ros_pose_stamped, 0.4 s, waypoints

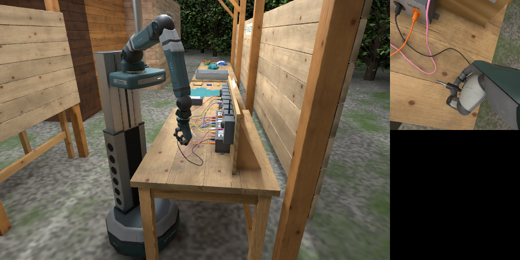R 437 -76 978, -70 -4 -72, 71 9 -69, 2, tips 18 35 105, 18 58 108, 6 45 63. Base. Camera 1138 -913 1509, -53 75 -39, 82 58 1
pose: {position: {x: 0.4374, y: -0.0756, z: 0.9779}, orientation: {x: -0.620, y: -0.689, z: 0.265, w: 0.266}}
gripper: {position: 0.0016}
thumb: {thumb_x: 0.0178, thumb_y: 0.0348, thumb_z: 0.1055}
index: {index_x: 0.0184, index_y: 0.0577, index_z: 0.1077}
middle: {middle_x: 0.0065, middle_y: 0.0451, middle_z: 0.0627}
base: {forward: 0.0000, left: 0.0000, turn_left: 0.000}

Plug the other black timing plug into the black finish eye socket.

pose: {position: {x: 0.4850, y: -0.0436, z: 1.0002}, orientation: {x: -0.848, y: -0.463, z: 0.098, w: 0.240}}
gripper: {position: 0.0000}
thumb: {thumb_x: 0.0196, thumb_y: 0.0441, thumb_z: 0.1011}
index: {index_x: 0.0207, index_y: 0.0473, index_z: 0.1016}
middle: {middle_x: 0.0065, middle_y: 0.0448, middle_z: 0.0633}
